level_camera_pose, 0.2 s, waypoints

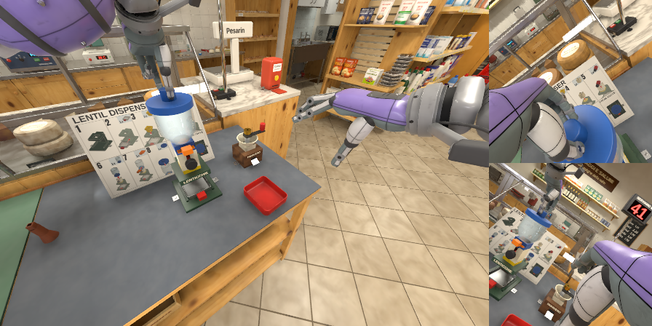R 148 181 283, -31 88 35, -57 -47 67, 96, tips 15 -12 123, 21 106 124, 4 106 125, -13 107 122. L -188 128 414, 0 100 0, 55 0 -83, 31, tips 16 -23 125, 24 -69 126, 6 -70 126, -10 -40 66. Base. Head 0 41. Camera 498, 0 66 75, 100 0 0
R537545321469588535443453567096t500500500i500500500m500500500r500500500 L453532353500600500555500417031t500500500i500500500m500500500r500500500 B500500500 E500500

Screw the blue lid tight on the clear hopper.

L453532353500600500548500412016t500495499i500504499m500502500
